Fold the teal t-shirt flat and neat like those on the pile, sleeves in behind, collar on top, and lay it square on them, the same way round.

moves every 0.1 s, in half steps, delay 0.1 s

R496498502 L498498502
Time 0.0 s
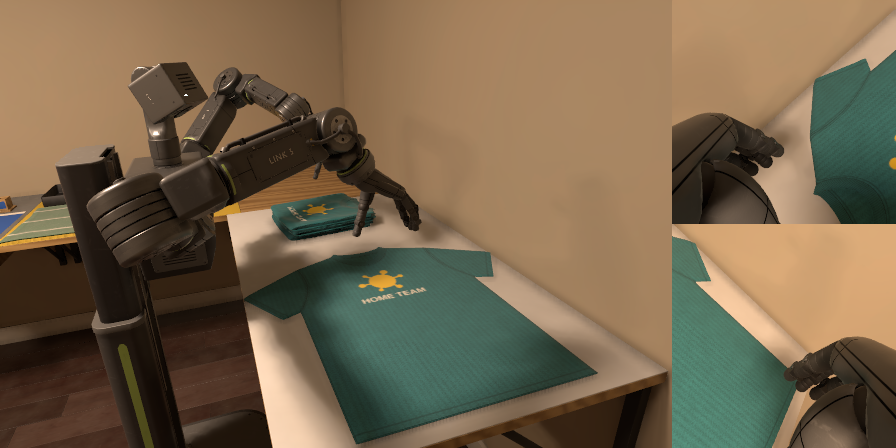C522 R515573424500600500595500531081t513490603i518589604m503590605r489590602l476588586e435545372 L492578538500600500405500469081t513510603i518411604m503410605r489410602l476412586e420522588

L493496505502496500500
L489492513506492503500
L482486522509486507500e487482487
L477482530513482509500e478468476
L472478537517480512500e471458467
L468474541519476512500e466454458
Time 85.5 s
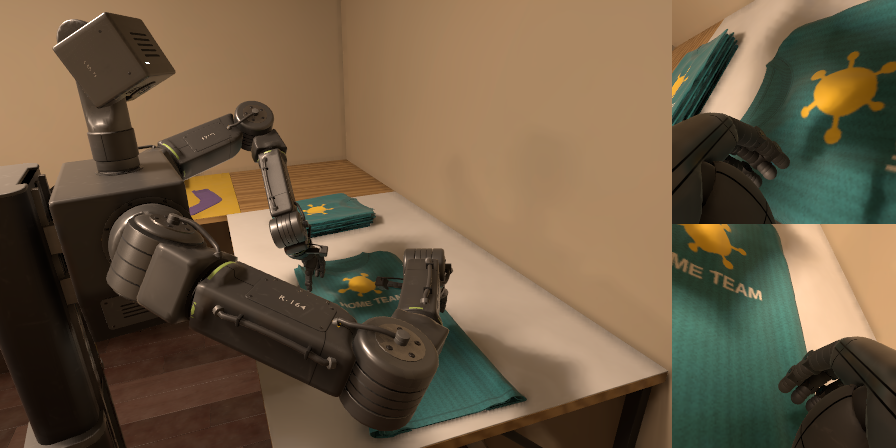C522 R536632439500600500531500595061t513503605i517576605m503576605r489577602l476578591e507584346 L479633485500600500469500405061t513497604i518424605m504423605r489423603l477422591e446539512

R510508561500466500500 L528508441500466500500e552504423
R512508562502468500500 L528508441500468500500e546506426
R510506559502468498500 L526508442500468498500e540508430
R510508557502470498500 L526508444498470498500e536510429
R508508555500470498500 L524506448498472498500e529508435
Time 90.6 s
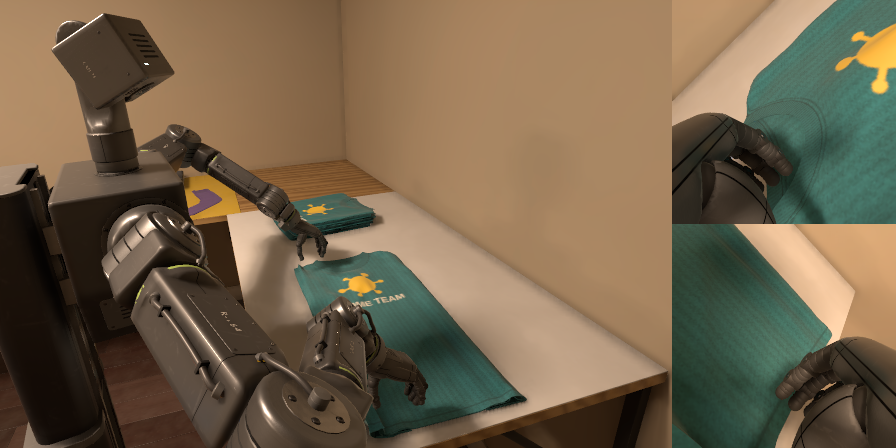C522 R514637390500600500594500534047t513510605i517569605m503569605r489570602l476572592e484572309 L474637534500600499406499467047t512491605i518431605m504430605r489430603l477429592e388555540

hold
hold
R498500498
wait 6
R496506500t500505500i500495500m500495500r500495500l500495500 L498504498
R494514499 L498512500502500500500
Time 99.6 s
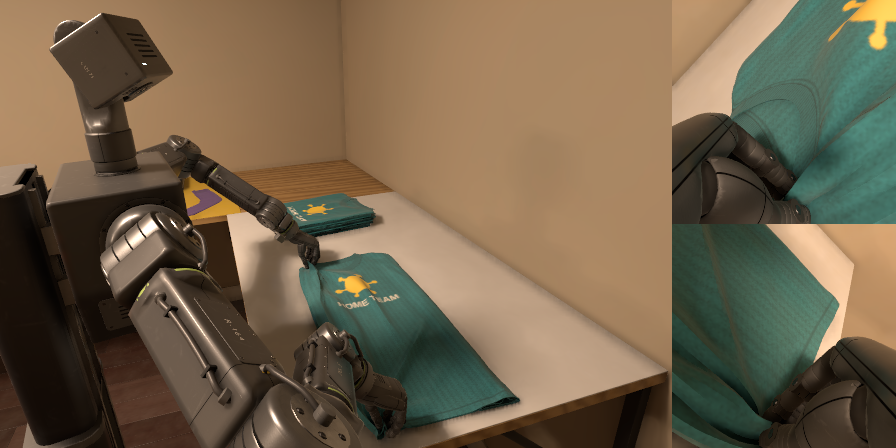C522 R511647387500600500596500527000t512532606i518544606m506545606r489539603l477540592e483576310 L472647538500600501404500473000t513469605i518456606m507457606r490461602l477460592e388562540

R514476499 L511480507e496504500
R518470500 L513470507
R518466500502500498500 L513466507500500498500
R520464500 L515462508
R524462503 L517460508
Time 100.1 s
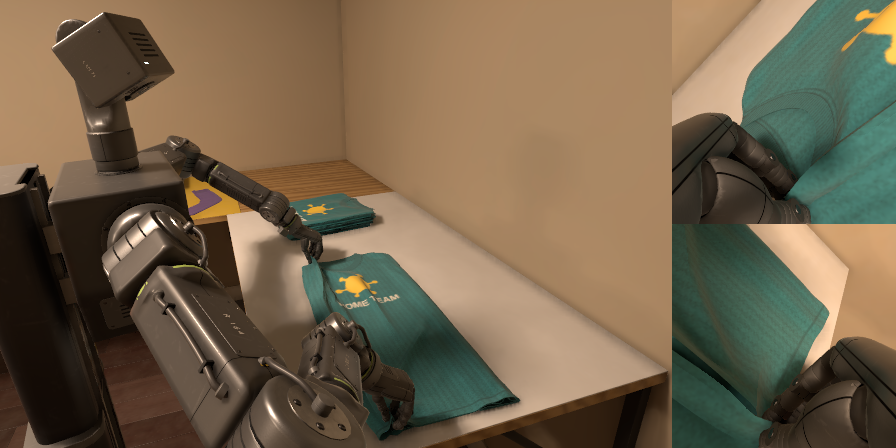C522 R514642387500600500596500527000t512532605i518544606m506545606r489539603l477540592e483573309 L474643539500600500404500473000t513469605i518455606m507456606r490461602l477460592e387562540

R526462505500500498500 L521458508500500498500
R527460507500500496500 L523458508500500496500
R527458507501500494500 L527456509
R529454509503500494500 L529454509501500494500
R531452509503500494500 L531452509501500494500
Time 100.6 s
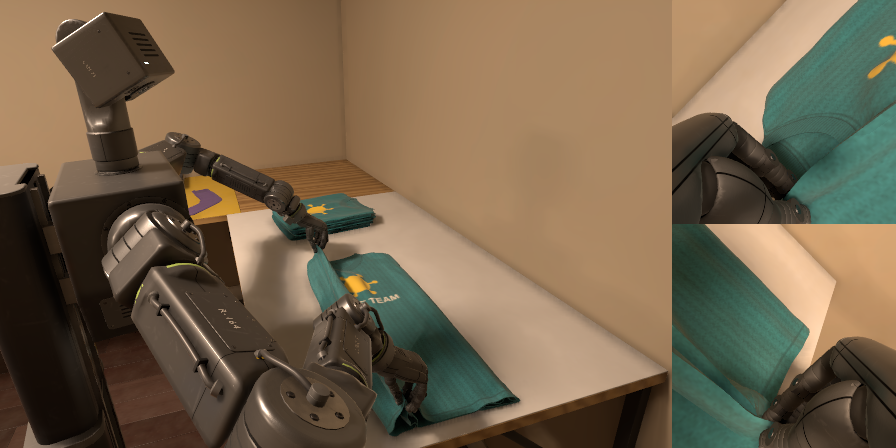C522 R520634389503600501596497527000t512532605i518544606m506545606r489539603l477540592e484571309 L479635541502600501404502473000t513469605i518455606m507456606r490461602l477460592e388559540

R533452510503500494500 L533452512503500494500
R535450510501500494500 L535450512503500494500
R537450510501500494500 L537450512503500494500
R539448512501500492500 L537448512501500492500
R539448512503500492500 L539448512501500492500
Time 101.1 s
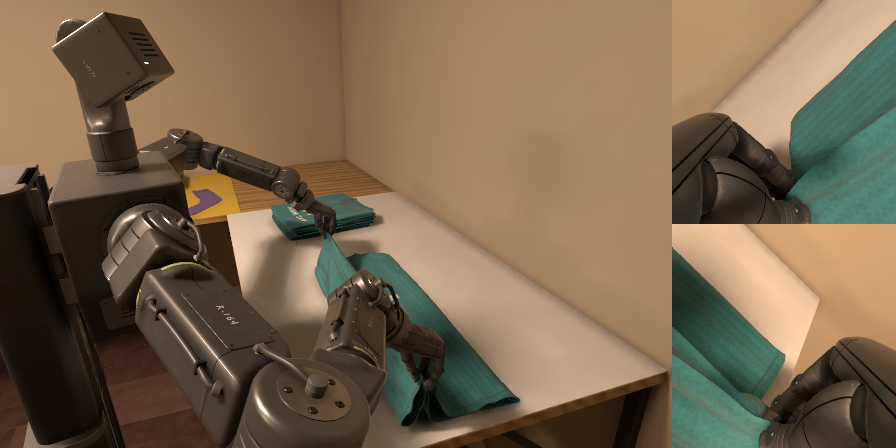C522 R527624391506600502596494527000t512532605i518544606m506545606r489539603l477540592e485569310 L487625544506600502404506473000t513469605i518455606m507456606r490461602l477460592e391556540

R539448512503500492500 L541448512503500492500e528476497
R541448512503500492500 L541448512503500492500e530478497
R541448512503500492500 L541448512503500492500
R543448513503500492500 L541446512503498492500
R543446513503500490500 L541448512503498492500
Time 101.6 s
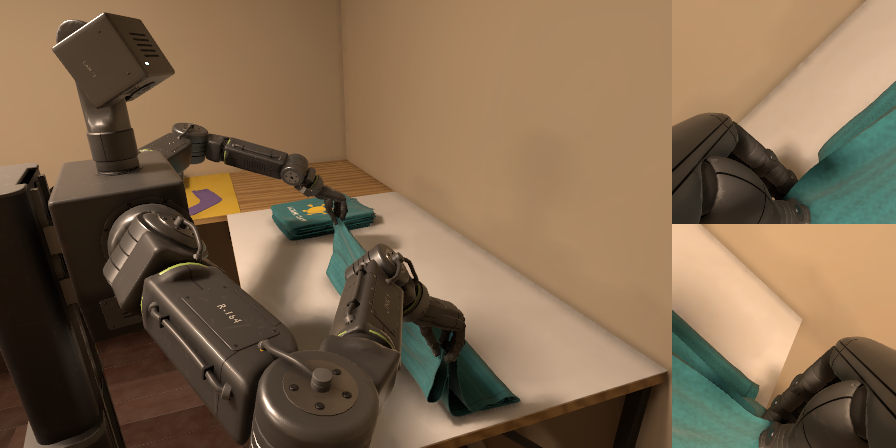C522 R536614394511599504596488527000t512532605i518544606m506545606r489539603l477540592e488569312 L495615547511599503404511473000t513469605i518455606m507456606r490461602l477460592e396553539

R543448513 L543448513503500492500
R543448513501500490500 L543448515503500492500
R541450512503500492500 L543450513503500490500
R541450512503500490500 L541450512
R539450512503500492500 L539450512501500490500
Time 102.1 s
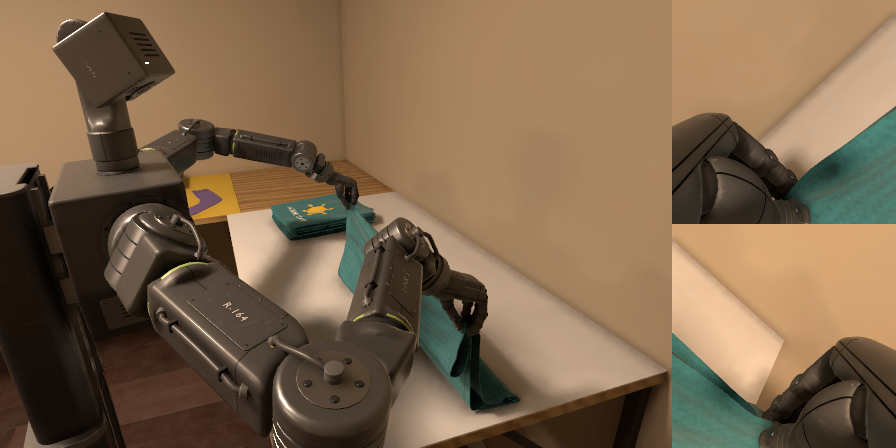C522 R545603397516599505595483527000t512532605i518544606m506545606r489539603l477540592e491570315 L505605550516599505405517473000t513468605i518455606m507456606r490461602l477460592e401550539

R539452512503500492500 L537450512501500492500
R537452512501500492500 L537452512503500490500
R537454512501500490500e520494520 L535454512503500492500
R535454510 L533456510503500492500
R533456510503500492500 L531456509503500492500e527486491
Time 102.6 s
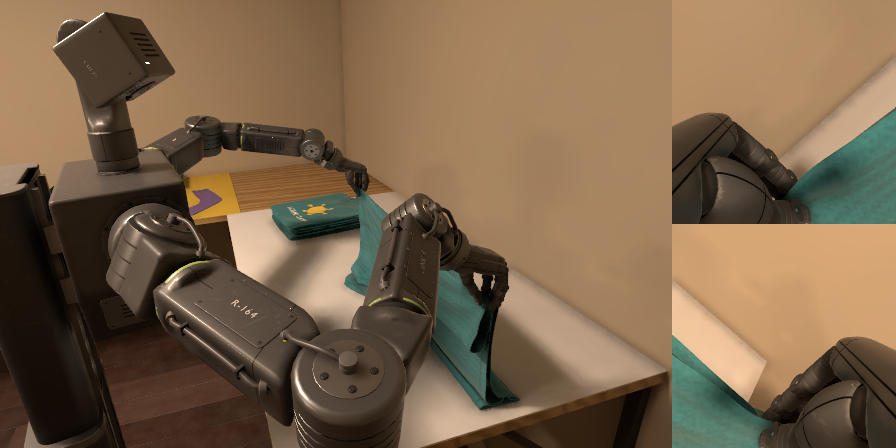C522 R553594399522597506594477526000t512532605i518544606m506545606r489539603l477540592e495570319 L513595552521597506406522473000t513468605i518455606m507456606r490461602l477460592e407548537

R531458509503500492500 L529456509503500492500e529486491
R529460509503500492500 L527458509503500492500e527488491
R527462509 L525460509e527492491
R525464507503500494500 L523464508501500494500e527492491
R523466506503500494500 L523466506501500494500
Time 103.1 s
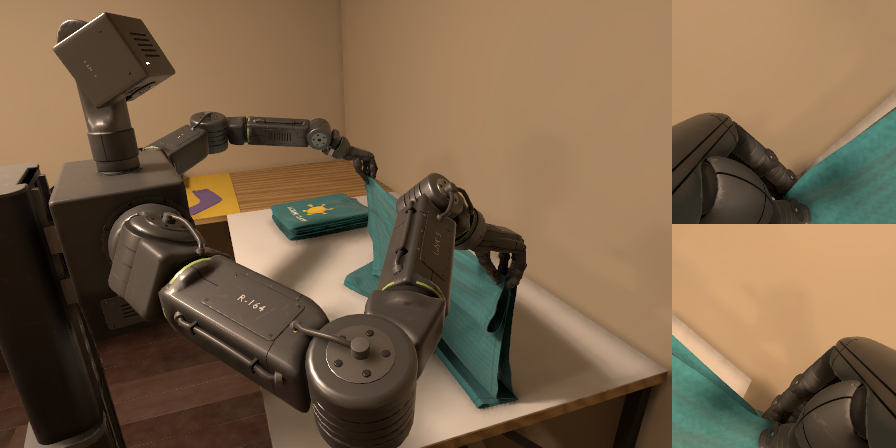C522 R560586402526596507593473526000t512532605i518544606m506545606r489539603l477540592e498568323 L519587554526596507407527474000t514468605i518455606m507456606r490461602l477460592e411545536

R521470506503500494500 L521468506501500494500
R517472506501500494500 L517470506503500494500
R515474506 L515474506
R510482503500500496500 L510482503
hold
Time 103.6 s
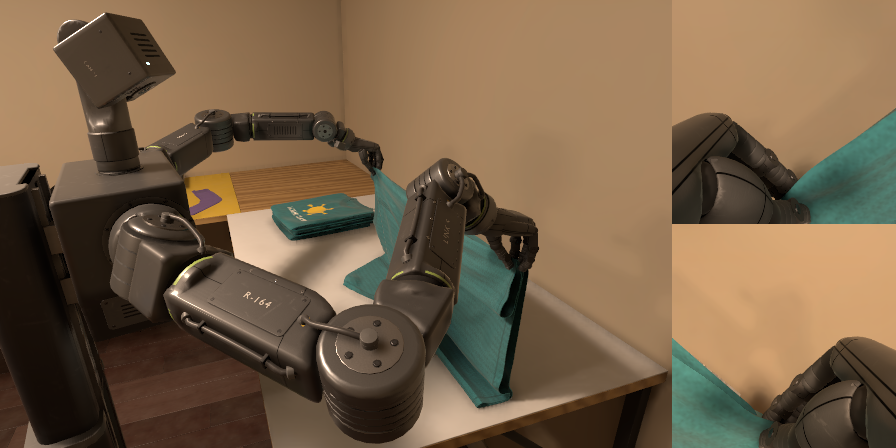C522 R565580403529595508592470526000t512532605i518544606m506545606r489539603l477540592e501568326 L524581556529595508408530474000t514468605i518455606m507456606r490461602l477460592e415544534

hold
hold
hold
hold
hold
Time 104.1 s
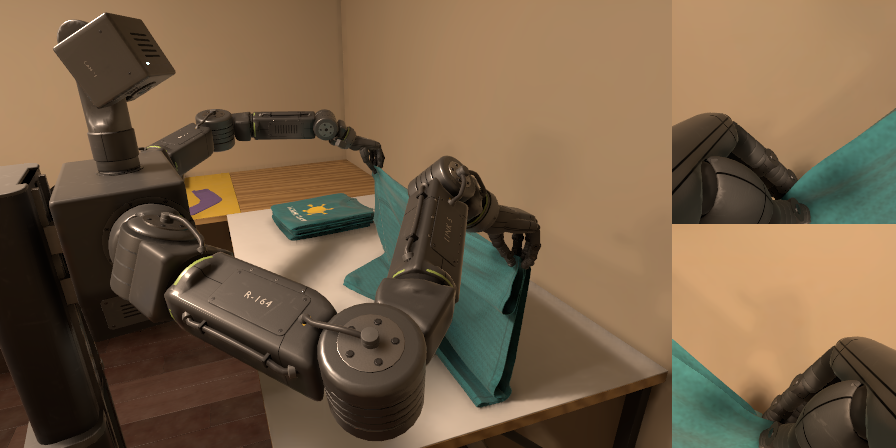C522 R565580403530595509592469526000t512532605i518544606m506545606r489539603l477540592e501568326 L524581556529595508408530474000t514468605i518455606m507456606r490461602l477460592e416544534

hold
hold
hold
hold
hold
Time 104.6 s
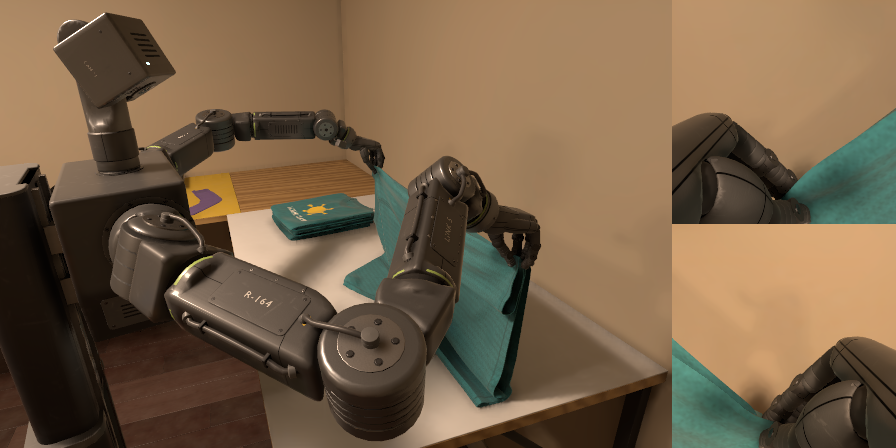C522 R565580403530595509592469526000t512532605i518544606m506545606r489539603l477540592e501568326 L524581556529595508408530474000t514468605i518455606m507456606r490461602l477460592e416544534

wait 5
R500492500 L498494500500500498500
R504486500 L500492500
R506478501500500498500 L502488500500498496500
R508474501 L504486500
R510472501500500496500 L506484503500500496500
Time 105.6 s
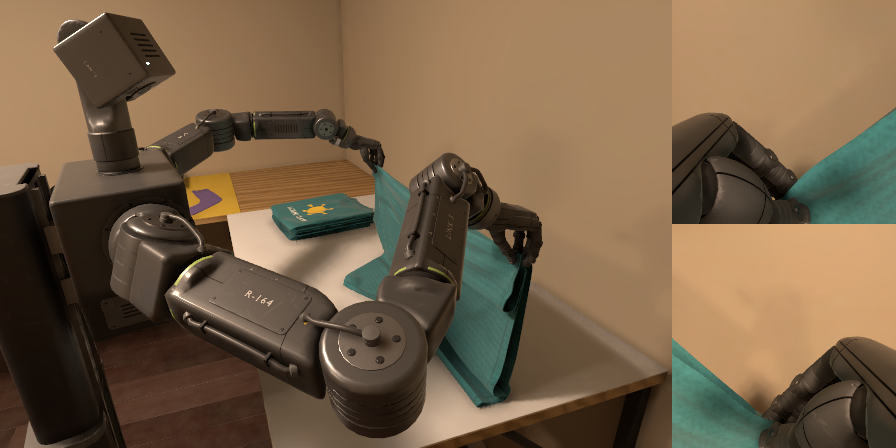C522 R566578403530595509592469526000t512532605i518544606m506545606r489539603l477540592e502567327 L525580556530595508408531474000t514468605i518455606m507456606r490461602l477460592e416544534

R512470501500500496500e509486511 L506482503500500496500
R512470503500500496500e509484511 L506482503500500496500
R510470503500500496500e509480511 L506482503
R508474503 L506484503500500496500
R506480501 L504488502
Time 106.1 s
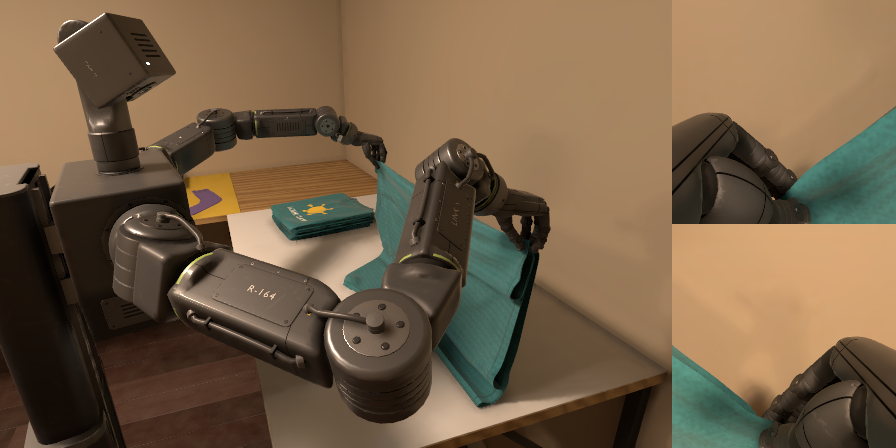C522 R569573404532594509591467526000t512532605i518544606m506545606r489539603l477540592e503565329 L527577557532594509409533474000t514468605i518455606m507456606r490461602l477460592e417543533

R504486500502500498500 L502492500
hold
hold
hold
hold
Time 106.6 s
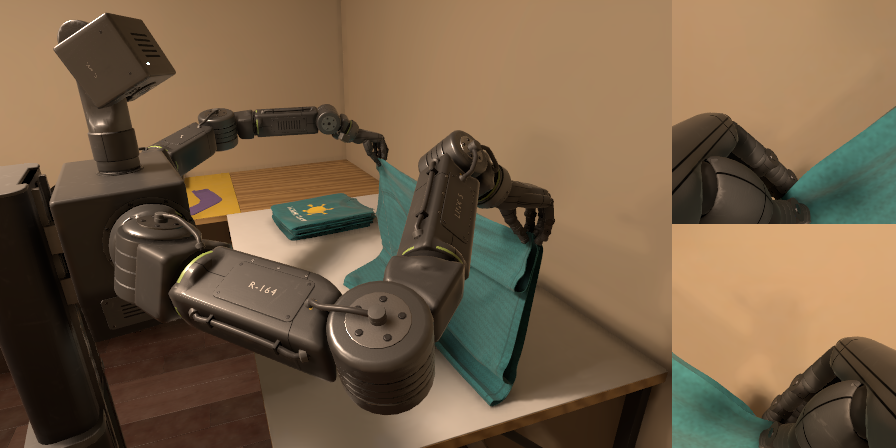C522 R570570404533594510591466526000t512532605i518544606m506545606r489539603l477540592e503564329 L528575557533594509410534474000t514468605i518455606m507456606r490461602l477460592e418543533

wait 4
R498498500
R506502503500500498500 L504502500502500498500
R516506504 L512508503
R523510506500500496500 L517514506502500496500
R527514507500500496500 L521516506
R527516509501500494500 L521516506501500494500
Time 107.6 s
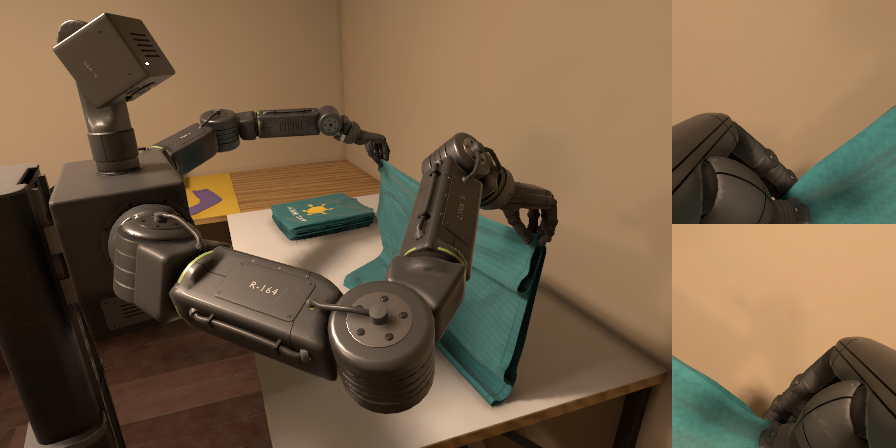C522 R571571405533594510590465526000t512532605i518544606m506545606r489539603l477540592e504564331 L529576558534594510410535474000t514468605i518455606m507456606r490461602l477460592e420544532

R527518509501500494500 L521518506
R527520509501500494500 L521522506503498494500
R529520509501500494500 L521524506
R529524509 L521526506503500494500
R531526509503500494500 L521528506
